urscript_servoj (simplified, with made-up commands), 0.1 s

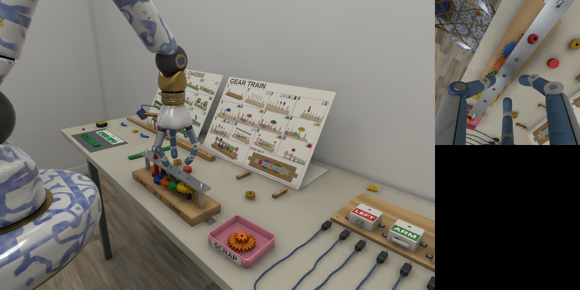R joints 0 22 3 122 -2 37 0, 439 20 108, 0 0 -100, 100 7 0, 47, tips 0 -32 147, 27 16 146, -27 16 147. Torso joints 536. Base. Camera 65 -557 415, 62 69 -37, 74 -67 1
servoj([-0.0087, 0.3754, 0.0491, 2.1235, -0.0289, 0.6472, 0.0043])
rq_move(171)
set_thumb([0.000, -0.032, 0.147])
set_index([0.027, 0.016, 0.146])
set_middle([-0.027, 0.016, 0.147])
set_torso([0.536])
set_base([0.000, 0.000, 0.0000])

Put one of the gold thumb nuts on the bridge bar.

servoj([0.1076, 0.4209, 0.1015, 2.0232, -0.0648, 0.7035, -0.3072])
rq_move(173)
set_thumb([0.000, -0.031, 0.146])
set_index([0.028, 0.015, 0.146])
set_middle([-0.027, 0.015, 0.147])
set_base([0.000, 0.000, 0.0001])
